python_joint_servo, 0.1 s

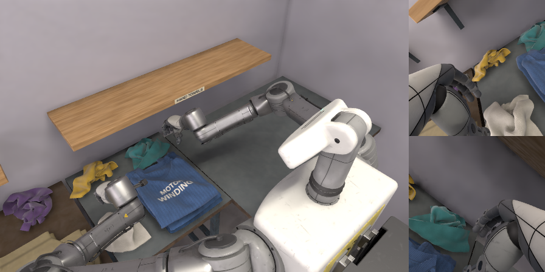R joints 73 39 -93 83 28 -49 90, 802 -109 173, 17 1 -99, 98 5 17, 60, tips 12 13 134, 25 89 135, 7 89 135, -11 89 132. L joints 56 67 -81 120 25 -65 93, 633 267 183, 6 1 -100, -99 -12 -6, 55, tips 13 -15 134, 25 -86 135, 6 -88 135, -11 -89 131. Torso joints 810. Base. Camera -101 453 1139, 57 -47 -67, -64 -77 0
right.servo_j([1.269, 0.683, -1.628, 1.456, 0.496, -0.859, 1.575])
right.gripper.move(0.060)
right.move_thumb(0.012, 0.013, 0.134)
right.move_index(0.025, 0.089, 0.135)
right.move_middle(0.007, 0.089, 0.135)
right.move_ring(-0.011, 0.089, 0.132)
left.servo_j([0.971, 1.161, -1.410, 2.091, 0.431, -1.142, 1.617])
left.gripper.move(0.055)
left.move_thumb(0.013, -0.015, 0.134)
left.move_index(0.025, -0.086, 0.135)
left.move_middle(0.006, -0.088, 0.135)
left.move_ring(-0.011, -0.089, 0.131)
torso.move(0.810)
base.move(0.000, 0.000, 0.000)

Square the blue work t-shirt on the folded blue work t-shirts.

right.servo_j([1.267, 0.681, -1.628, 1.453, 0.493, -0.858, 1.576])
right.move_thumb(0.012, 0.012, 0.134)
left.servo_j([0.937, 1.245, -1.427, 2.179, 0.416, -1.140, 1.652])
left.gripper.move(0.057)
left.move_index(0.025, -0.087, 0.135)
left.move_middle(0.006, -0.087, 0.135)
left.move_ring(-0.011, -0.088, 0.131)
torso.move(0.812)
